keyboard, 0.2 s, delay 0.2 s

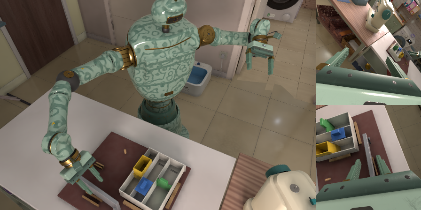R -244 810 379, 48 82 -31, -54 0 -84, 46. L 451 657 847, -10 53 -84, -93 -35 -11, 110. Base. Camera 921, -1 72 69, 100 2 0

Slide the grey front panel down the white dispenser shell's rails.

R> d3 f11 s2 x8
